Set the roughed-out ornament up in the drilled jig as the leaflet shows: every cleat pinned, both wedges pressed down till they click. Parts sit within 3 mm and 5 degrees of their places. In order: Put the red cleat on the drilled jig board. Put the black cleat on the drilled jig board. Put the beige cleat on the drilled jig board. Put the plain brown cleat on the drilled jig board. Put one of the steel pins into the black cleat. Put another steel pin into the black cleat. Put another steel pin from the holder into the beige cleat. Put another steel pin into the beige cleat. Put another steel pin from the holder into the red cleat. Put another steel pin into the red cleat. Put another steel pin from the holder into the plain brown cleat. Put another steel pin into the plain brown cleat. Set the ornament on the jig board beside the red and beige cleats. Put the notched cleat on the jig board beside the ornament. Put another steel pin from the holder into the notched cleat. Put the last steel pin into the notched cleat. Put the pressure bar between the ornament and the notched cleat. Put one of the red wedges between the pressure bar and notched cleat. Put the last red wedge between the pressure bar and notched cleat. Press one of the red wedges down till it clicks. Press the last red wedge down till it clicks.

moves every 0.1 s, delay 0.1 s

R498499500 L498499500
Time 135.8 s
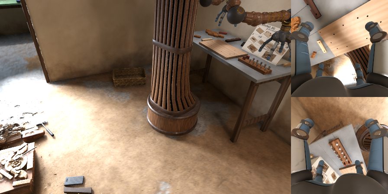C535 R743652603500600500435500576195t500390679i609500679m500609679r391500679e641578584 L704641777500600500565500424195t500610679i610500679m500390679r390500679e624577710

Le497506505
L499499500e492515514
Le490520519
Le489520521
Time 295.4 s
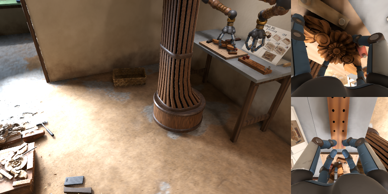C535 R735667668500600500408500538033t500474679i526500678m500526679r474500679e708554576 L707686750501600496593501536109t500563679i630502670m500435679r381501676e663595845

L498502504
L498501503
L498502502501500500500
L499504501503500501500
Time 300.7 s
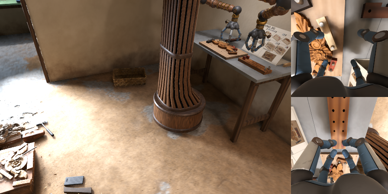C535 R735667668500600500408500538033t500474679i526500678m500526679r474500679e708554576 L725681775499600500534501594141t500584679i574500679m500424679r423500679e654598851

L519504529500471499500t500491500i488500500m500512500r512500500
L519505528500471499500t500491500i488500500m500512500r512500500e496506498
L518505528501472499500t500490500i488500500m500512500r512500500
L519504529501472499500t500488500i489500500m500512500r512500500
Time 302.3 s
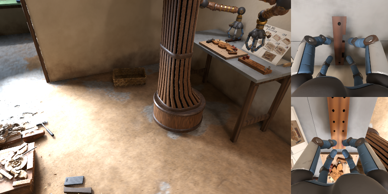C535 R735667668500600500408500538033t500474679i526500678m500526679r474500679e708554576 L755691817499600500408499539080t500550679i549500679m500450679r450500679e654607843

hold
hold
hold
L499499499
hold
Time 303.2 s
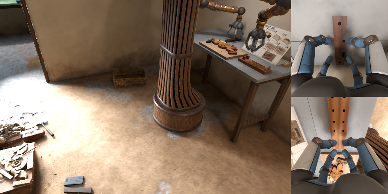C535 R735667668500600500408500538033t500474679i526500678m500526679r474500679e708554576 L755692817500600500408500540080t500550679i549500679m500450679r451500679e654607843

L497513501t500495500i496500500m500506500r505500500
L498511501t500495500i496500500m500506500r505500500
L499506501t500495500i496500500m500506500r505500500
Lt500495500i496500500m500506499r505500500
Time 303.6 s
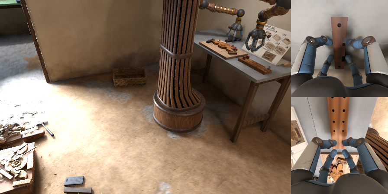C535 R735667668500600500408500538033t500474679i526500678m500526679r474500679e708554576 L754697817500600500408499539065t500543679i544500679m500458679r457500679e654609841

Lt500495500i496500500m500501499r505500500
Lt500495500i496500500r505500500
Lt500499500i496500500m500499500r505500500
Lt500498499i498500499m500503499r503500499
Lt500495498i494500498m500507498r507500497
L499498500t500492497i490500496m500511496r511500495
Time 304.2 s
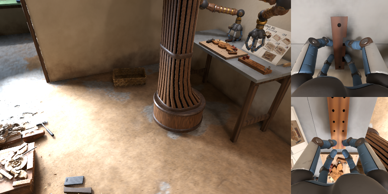C535 R735667668500600500408500538033t500474679i526500678m500526679r474500679e708554576 L754697817500600500408500539058t500538679i540500679m500460678r461500679e654609841

L498489500m499510497
L497479500i492502497
L494469495500503500500m497507498e499490510
L488463488499508500500i494504498e497489513
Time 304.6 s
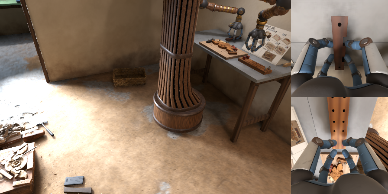C535 R735667668500600500408500538033t500474679i526500678m500526679r474500679e708554576 L754691817500600500408500540055t500537679i537498678m502463678r463500678e653608843

L477470478499514500500m496507498e491495512
L467481468500520500500e488500509
L463489464500523501500i494505498e488503507
L461494462500524501500e490503505
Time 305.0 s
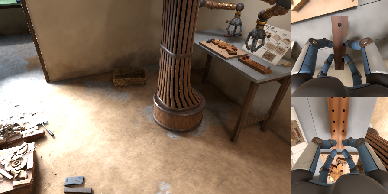C535 R735667668500600500408500538033t500474679i526500678m500526679r474500679e708554576 L741679803501600501423500564055t500537679i537499678m502463678r463500678e646607850

L461497461499524501500e491503504
L461496462499524501500e494501502
L461496462500524502500e497500502
L462496462500524501500i495506498m495506497e500499501
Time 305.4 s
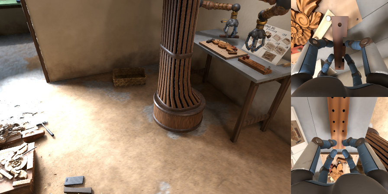C535 R735667668500600500408500538033t500474679i526500678m500526679r474500679e708554576 L724677786501600501452500588055t500537679i537499678m502463678r463500678e642607852

L462496462499524501500
L461496462499524501500
L461496461500524501500
L462496461500524501500
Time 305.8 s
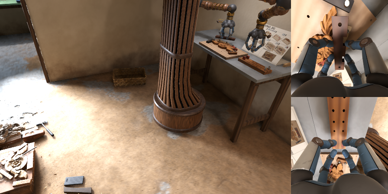C535 R735667668500600500408500538033t500474679i526500678m500526679r474500679e708554576 L710676771501600500482500598055t500538679i537499678m502463677r463500678e642607852

L462496462500524501500i495506498m494505498
L462497463499524501500
L463501464499522501500
L467506467500520501500
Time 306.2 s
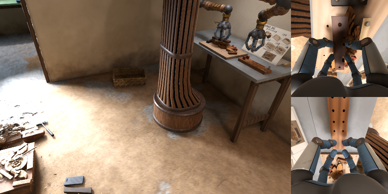C535 R735667668500600500408500538033t500474679i526500678m500526679r474500679e708554576 L693675754501600500519500598055t500538679i537499678m501463677r463500678e647607849

L475517475500516501500
L483526484499510501500
L491526493499505500500
L496520499
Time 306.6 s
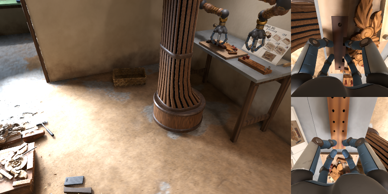C535 R735667667500600500408500538033t500474679i526500678m500526679r474500679e708554576 L684684744500600500539500592055t500538679i537499678m501463677r463500678e652609843

L498510501
hold
hold
hold
L499503499
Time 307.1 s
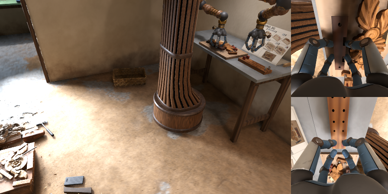C535 R735667668500600500408500538033t500474679i526500678m500526679r474500679e708554576 L683688744500600500540500592055t500538679i537499678m501463677r463500678e650610843

L498506498
L498506499
L499505500
hold
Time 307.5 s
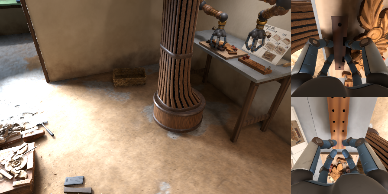C535 R735667668500600500408500538033t500474679i526500678m500526679r474500679e708554576 L683690744500600500539500592055t500538679i537499678m501463677r463500678e650611842

hold
hold
R501501492 L499501500t500496498i498503499m497502499r505500498
R505504482 Lt500499500i499500500m500501500r501500500
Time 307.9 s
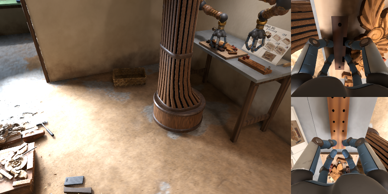C535 R735667667500600500408500538033t500474679i526500678m500526679r474500679e708554576 L683691744500600500539500592055t500538679i537499678m501463677r463500678e650611842

R508507470 L498501500t500501500i501500500m500499500r499500500
R511510460 Lt500502500i502501500m500498500r498500500
R513511455 Lt500502500i503501500m499497500r498500500
R513511454 Lt500502500i503501500m499497500r497500500
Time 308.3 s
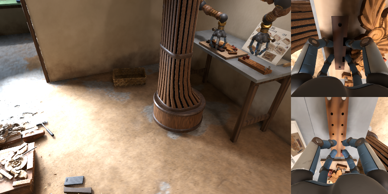C535 R740671652500600500408500538033t500474679i526500678m500526679r474500679e701552570 L683691743500600500539500592059t500540679i539499678m502462678r460501679e650612842

R513511454e483491489 Lt500503500i503500500
R514511454e485494491 L499498501i501500500m500499500
R513512457 L499491501
R510513462 L500481502i501500501m500499501r499500500
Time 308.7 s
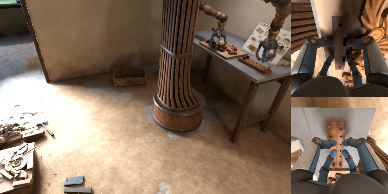C535 R746677631500600500408500538033t500474679i526500678m500526679r474500679e692548565 L683691743500600500539500592064t500543679i541499678m501459678r458501679e650612842

R507512473 L503471506m499498501
R504511485 L507466512i502500501r499499500
R501506494 L515471523
L523480534i501501500m500499500
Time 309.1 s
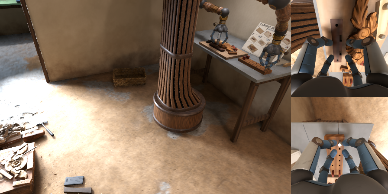C535 R749683621500600500408500538033t500474679i526500678m500526679r474500679e688550563 L686678747501600500539500592066t500543679i543499679m500458679r457500679e651607845

R499498500 L527488539500499501500m500499500r499500500
L528493540
L528495541500500500500m500499500
L527495541
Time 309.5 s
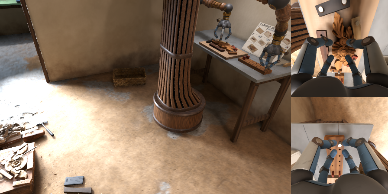C535 R749683621500600500408500538033t500474679i526500678m500526679r474500679e688550563 L698673764500600500539500592067t500543679i543500679m500457679r456500679e648599855

L528495540e495481514
L528495541
L528494541
L528495541
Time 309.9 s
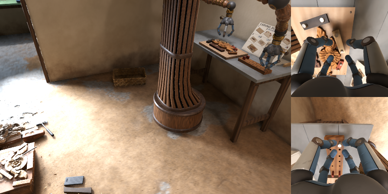C535 R749683620500600500408500538033t500474679i526500678m500526679r474500679e688550563 L712671783499600500539501592067t500543679i543500679m500456679r456500679e645591861

L528495540
L527495540
L527494541
L527494540
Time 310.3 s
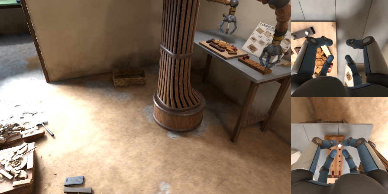C535 R749683621500600500408500538033t500474679i526500678m500526679r474500679e688550563 L724669801499600499539501592067t500543679i543500679m500456679r456500679e644586865

L526495538e507488502
L524496535
L517496526
L511497517
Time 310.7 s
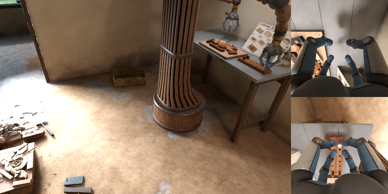C535 R749683621500600500408500538033t500474679i526500678m500526679r474500679e687550562 L736668817499600499539501592067t500543679i543500679m500456679r456500679e645581866

L504498508
L500499502
hold
hold
